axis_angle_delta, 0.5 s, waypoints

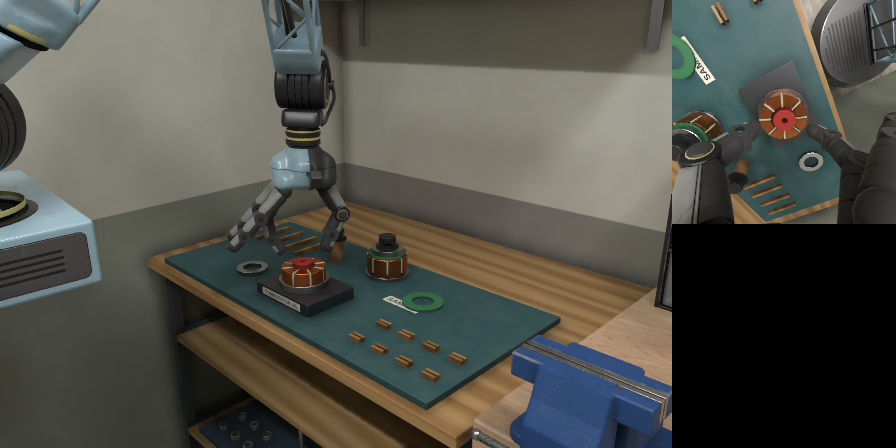R 565 16 120, -4 2 -100, -90 44 4, 61, tips 0 -43 176, 30 125 157, 0 41 178, -30 123 159. Camera -25 -826 497, 59 74 -32, 78 -63 -3

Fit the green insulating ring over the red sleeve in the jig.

position: 9.2 -10.7 -1.2; rotation: -0.05 -0.10 -0.99 12.4; gripper: 6.2; thumb: 0.0 0.0 0.0; index: 0.0 -0.1 0.1; middle: 0.0 0.1 0.0; ring: 0.0 0.2 -0.2
